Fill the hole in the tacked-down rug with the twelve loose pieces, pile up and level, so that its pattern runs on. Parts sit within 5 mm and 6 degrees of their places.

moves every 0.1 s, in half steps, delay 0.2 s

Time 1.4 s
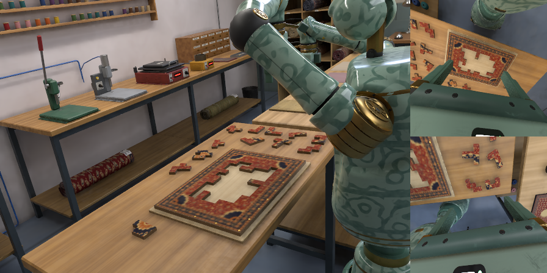C521 R597592608500600500550500587110e664564598 L550563524501600500450501414110e524519457

hold
B502500498
B507499493
R500500500 L500500500 B514499486
B520498481
B522498478
B522498478
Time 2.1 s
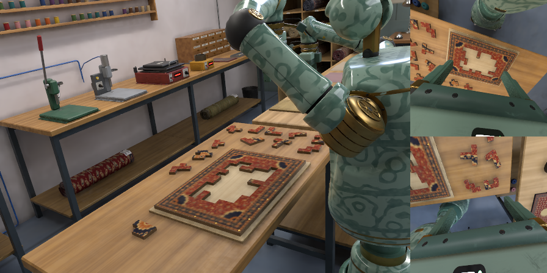C521 R598592610499600500552500585110e664564598 L549563528501600500447501415110e522519460

B519498481
B513499487
hold
hold
hold
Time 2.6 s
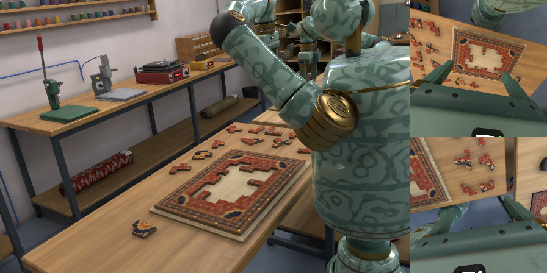C521 R599592617500600500558500582110e665564601 L545564538501600500442500419110e514519472

hold
hold
hold
R500498498
hold
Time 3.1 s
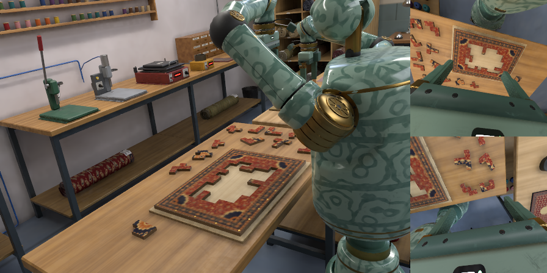C521 R599592617500600500558500582110e665564601 L545563538501600500442500419110e514519473

hold
hold
R498506502500498500460 L496500494500496500500
R498516506500496500460 L489500483500492500500
R493538516500492500477 L475498462500482500500
R486560523500488500500 L460498439500474500500
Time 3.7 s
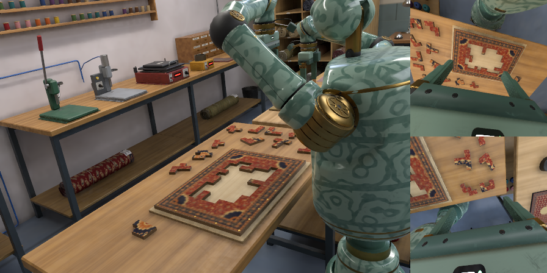C521 R599593617500600500557500582092e665564601 L545563537501600500443500418110e513519472

R482580531500484500500 L447498420500470500500
R479592537500484500500 L440500410500468500500
R479598541502484500500 L436498407500466500500
R479598541502484502500 L436498405498466500500
R479598539502484502500 L436498405498466500500
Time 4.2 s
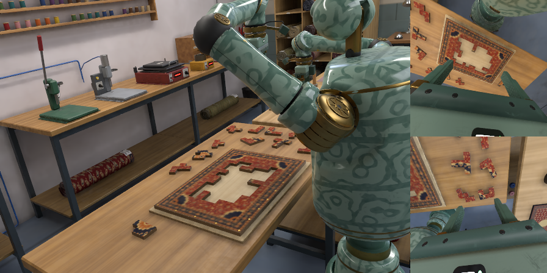C521 R595609624501600499548501588069e663565602 L534563521501600501462501407110e503519456

R479598541502482502500 L438500406498468500500
R477596541502482502500 L436500405498468500500
R479594541502484502500 L436498405498466500500
R479586539502484502500 L436498405498466500500
R481574537502484502500 L436498405498468500500
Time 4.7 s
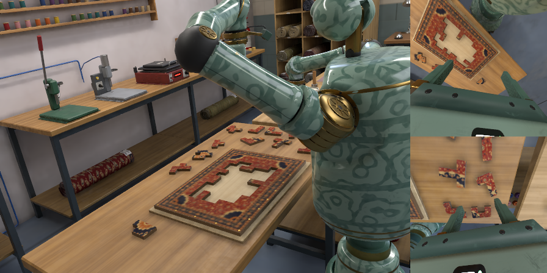C521 R589635634500600499535501594069e654565606 L518564497501600501491501400110e495523429

R484554529502486500500 L436498405498468500500
R489536519502490500500 L436498405498466500500
R495520510 L438500406498466502500
R500510502 L438500406498466502500
R500504500 L438498406498468502500
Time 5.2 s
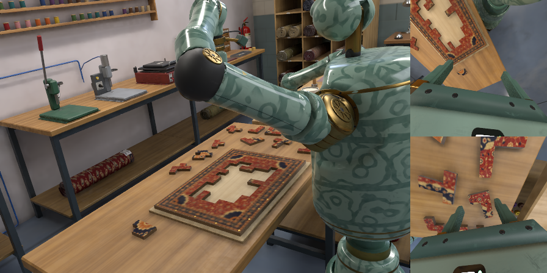C521 R585652642501600500523500597069e642568609 L501563473501600501521500402110e496531403

L436498407500468500500
L442500416500468500500
L451500428498470500500
L467498452496478502500
L482498473498486502500
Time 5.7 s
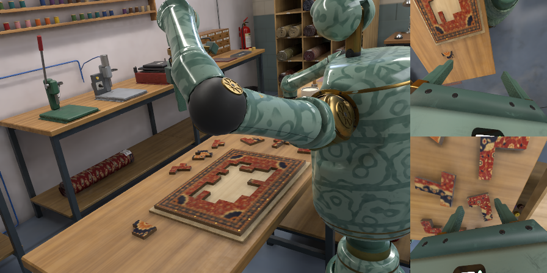C521 R584654643500600500522500598069e641569609 L485564449501600501549501413110e503541386

L493498489
hold
hold
hold
hold
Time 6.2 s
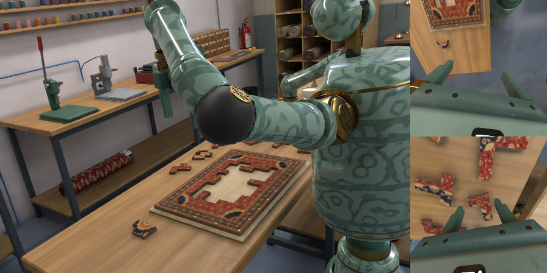C521 R584654643500600500522500597069e641569609 L481563442500600500559500419110e505543382

R498510500
R498522500500498502500
R498528500
R500524500
R500518500
R500512500
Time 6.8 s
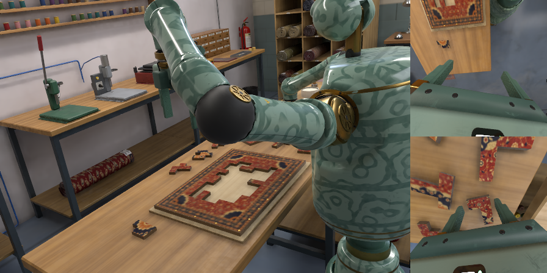C521 R584658643500600500521500598069e640570609 L481563442500600500559500419110e505543382

hold
hold
hold
hold
R500498500500500500460
R500498500500500500460
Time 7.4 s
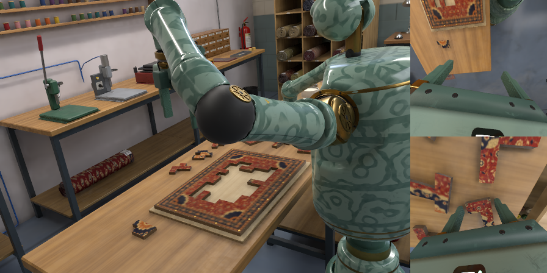C521 R584661643499600500521500598069e639572609 L481563442500600500559500419110e505543382

R500500500500500500460
R500500498500500500490
R500496498500500500490
R500482500500500500490
R498466498
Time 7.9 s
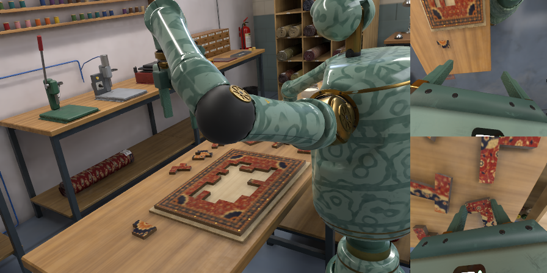C521 R584661643499600500521500598054e639572609 L481563442500600500559500419110e505543382

R489446485500502500500
R476434472500504500500
R455440451500508500500
R438456434500510498500
R427478423500510498500
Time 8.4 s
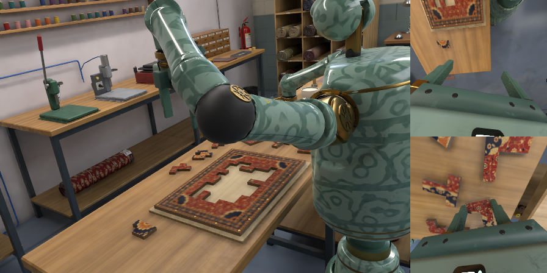C521 R582650640499600500523500597054e642568609 L481563442500600500559500419110e505543382

R423492419498510500500
R424498417498510500500
R424498417498510500500e432480501
R423500419500512500500
R423500419500512502500
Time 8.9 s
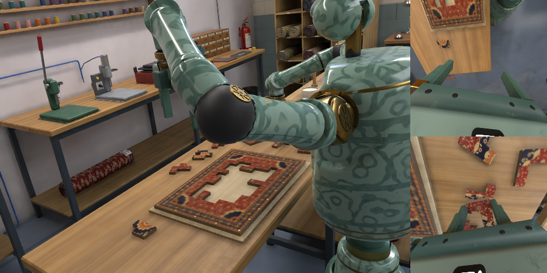C521 R564645621500600501532499595054e631565610 L481563442500600500559500419110e505543382

R424500417500510502500
R426498417498510502500
R425498419498510500500
R423498419500510500500
R423500419500512500500
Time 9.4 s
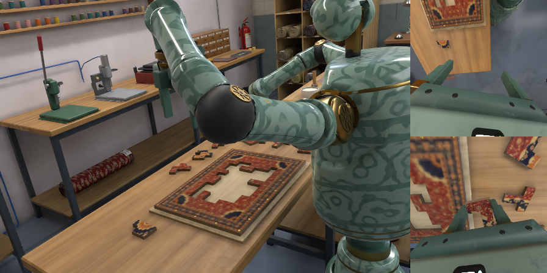C521 R544645599500600500541500591054e610561608 L481563442500600500559500419110e505543382

R424500417500512502500e413494460
R423500419500510502500e413492452
R425502421500510502500
R427510423500510502500
R433520427500510500500
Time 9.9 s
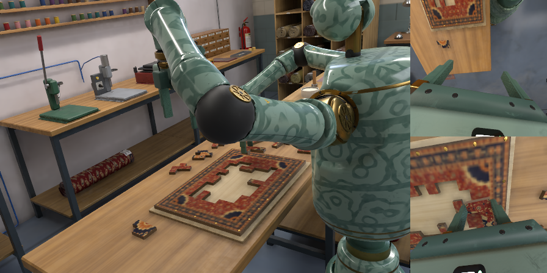C521 R524645577500600500550500586054e586560598 L481563442500600500559500419110e505542382

R448526444500510500500
R465526461500508502500
R481518481
R494510494 L502498500
R500504500
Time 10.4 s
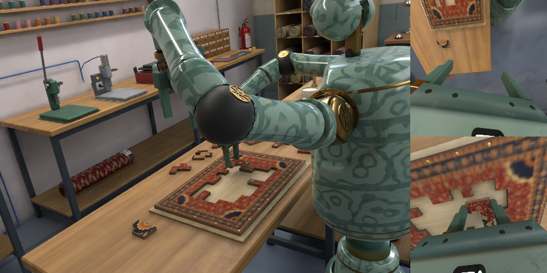C521 R509650561501600500558499582054e570564584 L480564442500600500559500419110e505542382

hold
hold
hold
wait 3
R502506498
R502512498500498502500
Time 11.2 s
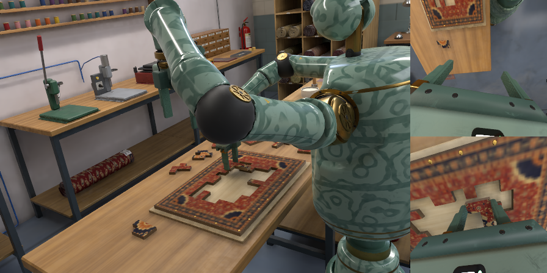C521 R508652560500600500558500581054e569566584 L481563442500600500559500419110e505542382

R502512498
R502508498
R502508498
R500508500
R500510502
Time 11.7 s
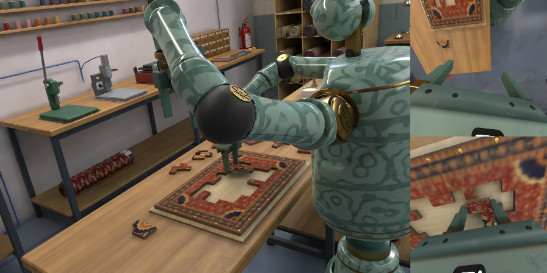C521 R508654560499600500557501582054e569567584 L481563442500600500559500419110e505542382

R500512502
R502512500
R502508498
R500504498
R500502500
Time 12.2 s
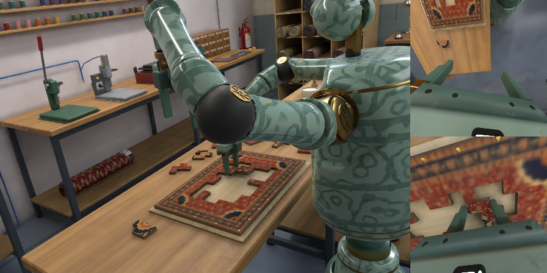C521 R508657560499600500557500582054e569569584 L481563442500600500559500419110e505542382

hold
hold
hold
R502498500500500500515
hold
hold
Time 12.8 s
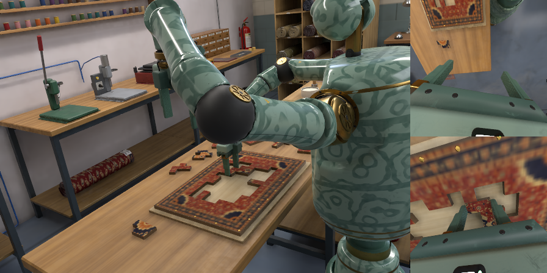C521 R508658560499600500557501582054e568570583 L481563442500600500559500419110e505542382

R500500500
R500498500
R500488500
R502472502
R511458515
R520450531
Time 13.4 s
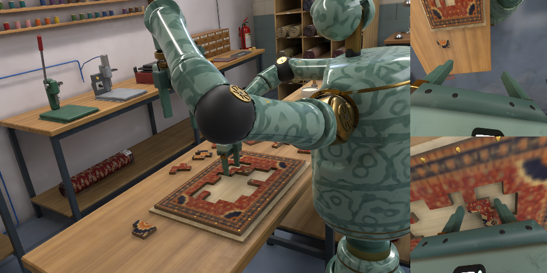C521 R508656560499600500557501582069e569569584 L480563442500600500559500419110e505542382

R534458556500498500500
R547472575
R556488590500496500500e567484551
R558496594
R560498594500498498500
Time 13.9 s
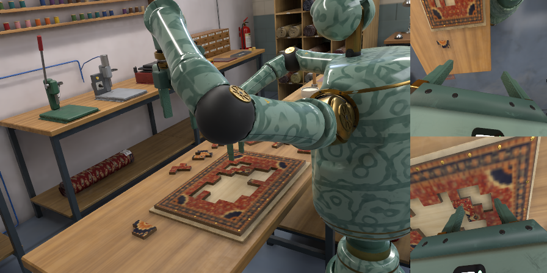C521 R516646573499600500556501583069e578562592 L481563442500600500559500419110e505543382

R560498594500498498500
R558500596500496498500
R558500596
R558500594500498500500
R560500594500498500500
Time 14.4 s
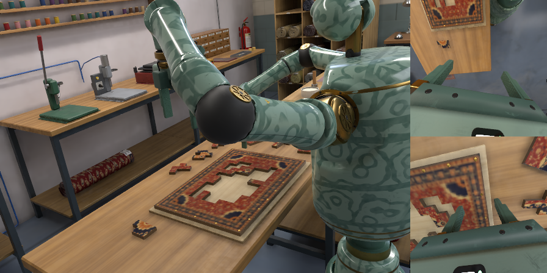C521 R530646598499600499554501584069e596562603 L481563442500600500559500419110e505543382

R560500594
R558500594502496498500e545508511
R558500594e538508509
R558498596e534508506
R558500596500498500500e530512504
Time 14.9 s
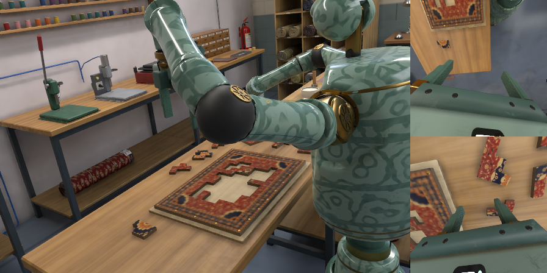C521 R545646623500600500551501586069e611565608 L481563442500600500559500419110e505543382

R558504594500496500500e520516503
R556516592e508522501
R552524586502498498500
R540530565
R527530544502498500500
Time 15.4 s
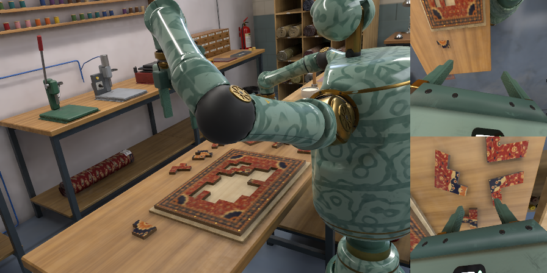C521 R560648648500600499549501587069e617569610 L481563442500600500559500419110e505543382

R512522523
R503512508
R500506500
hold
hold
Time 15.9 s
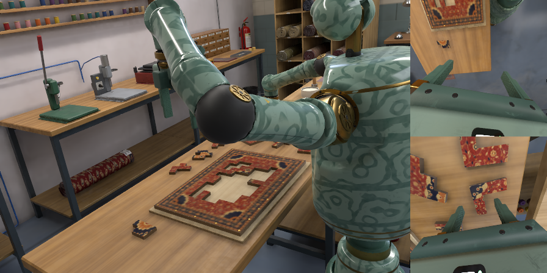C521 R565654656500600500548501588069e615575609 L481563442500600500559500419110e505542382

hold
hold
R500508500500500500472
R500520502
R500526502
R502524500
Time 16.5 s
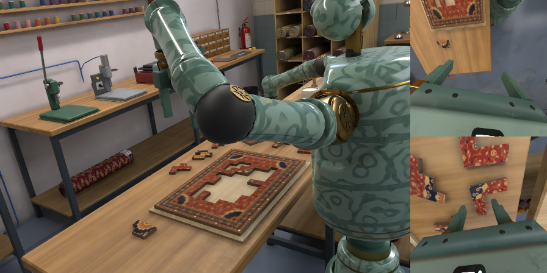C521 R565656656500600500548500588043e614576609 L481563442500600500559500419110e505542382

R502518498
R500512498
R500506500
hold
hold
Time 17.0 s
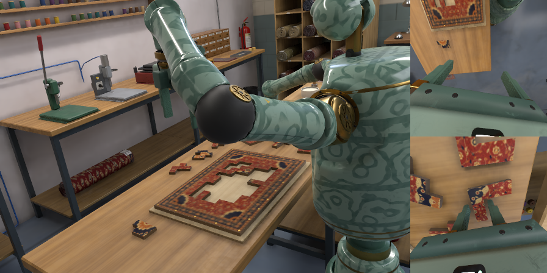C521 R565661656500600500548500588041e612579608 L481563442500600500559500419110e505542382

hold
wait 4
R500498498502500500460
hold
R502498500
hold
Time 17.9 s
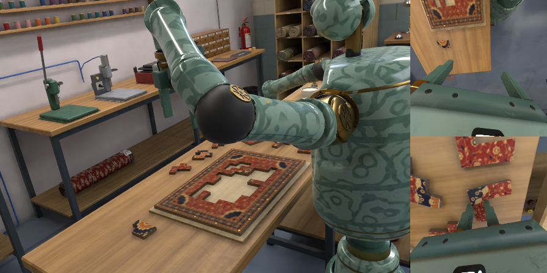C521 R565661656500600501548500587026e613579608 L481563442500600500559500419110e505542382

R500490500
R500474498
R495454490500494500500
R488438477498486500500
R475436458498472500500e518458505
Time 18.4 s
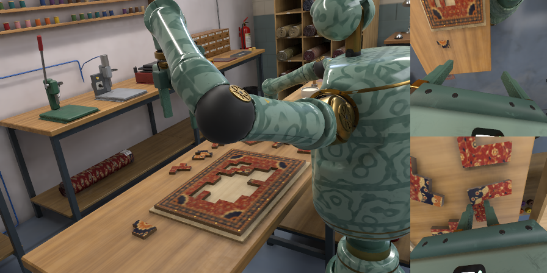C521 R565657656500600501548499588026e614578609 L480563442500600500559500419110e505542382

R460446435498454500500e512460503
R450464416498442500500
R444482408498436500500
R442496406498434500500
R440500406498434500500
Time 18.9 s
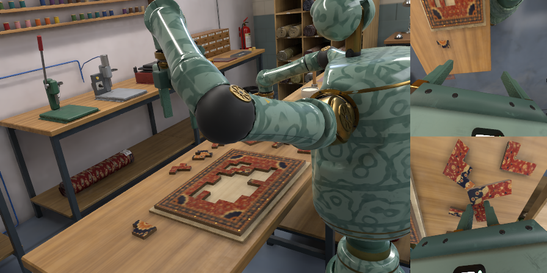C521 R556644641500600500514500599026e618569610 L481563442500600500559500419110e505542382

R440500406500436500500
R442500406500436500500e458498493
R444500406500436500500e453498491
R442498406498436500500e451498487
R442498408498436502500e447502484
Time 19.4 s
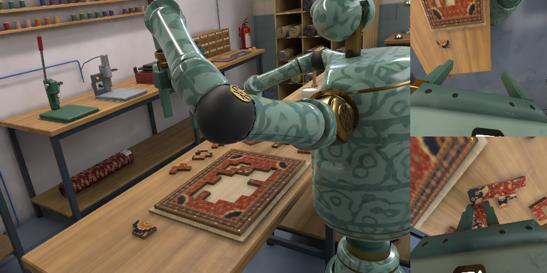C521 R541645617500600501456499590026e611568608 L481563442500600500558500419110e505543382

R442500408498436502500
R442500408500436500500
R442500408500436500500
R442498406500436500500
R444498408500436502500
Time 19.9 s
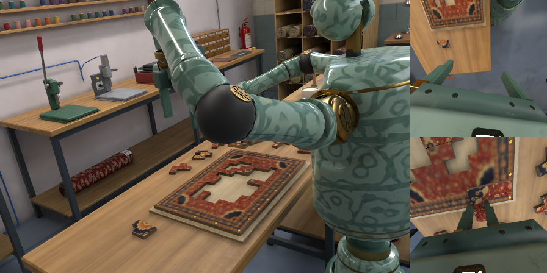C521 R526645592500600500414500551026e596569604 L481563442500600500559500419110e505542382

R442498408498436502500
R442500408498436500500
R442500408500436500500e432510445
R442498408500436502500
R442498408500436502500
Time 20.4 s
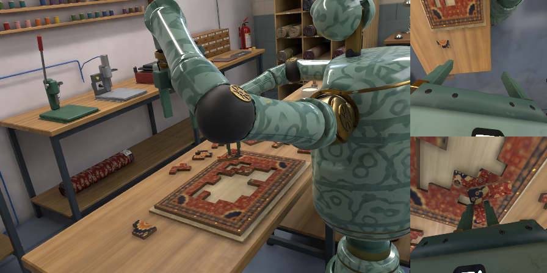C521 R511645568501600499400501494026e579573593 L481563442500600500559500419110e505542382

R444502406500436502500
R444508408500436502500
R444518412500436502500
R453526427500442502500
R467530448500452502500
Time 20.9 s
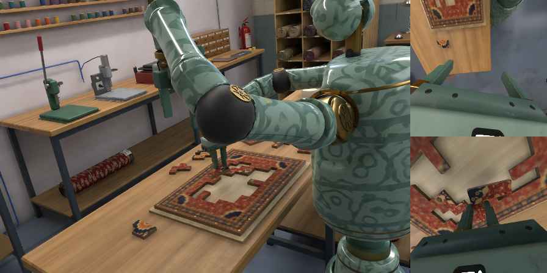C521 R496646544501600500420501440026e563578575 L481563442500600500559500419110e505542382

R480524469500468502500
R491518487500484502500
hold
hold
R502500502
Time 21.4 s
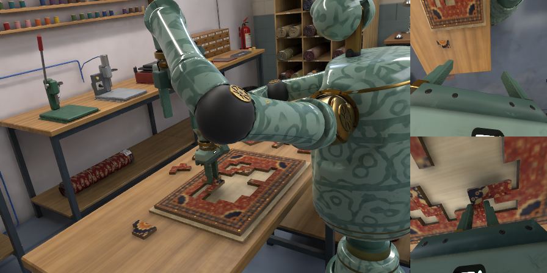C521 R490652533501600500443500418026e556585560 L480563442500600500558500419110e505542382

hold
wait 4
R502506500
R504510500500502502500
R502512498
R502508500
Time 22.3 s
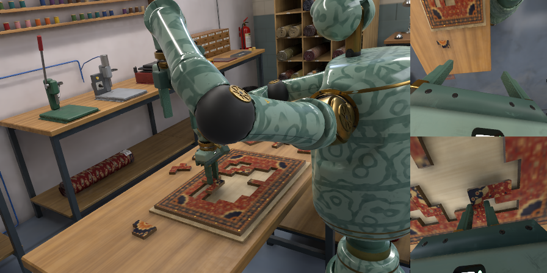C521 R490653534500600500442500418026e556585560 L481563442500600500559500419110e505542382

R500506498
R500506500
R500510500
R502514502
R502512502
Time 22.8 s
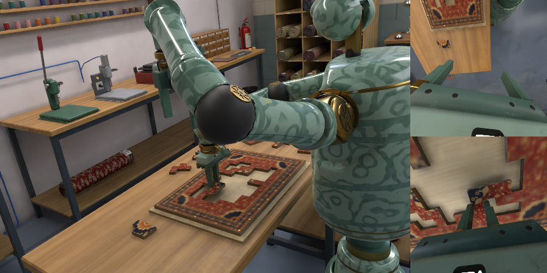C521 R490655533500600500442499419026e556587560 L480563442500600500559500419110e505543382

R500508500
R500504500
hold
hold
hold
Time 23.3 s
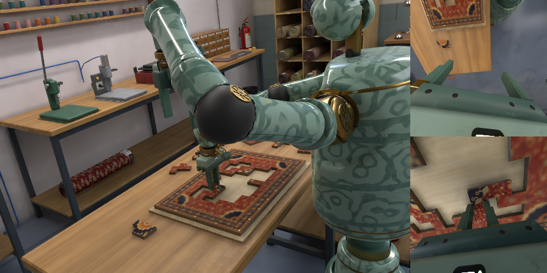C521 R490658534500600500442500419026e557588559 L481563442500600500559500419110e505543382

R502498500500500500515
hold
hold
R500500500
R500492500
R502480500e496482506
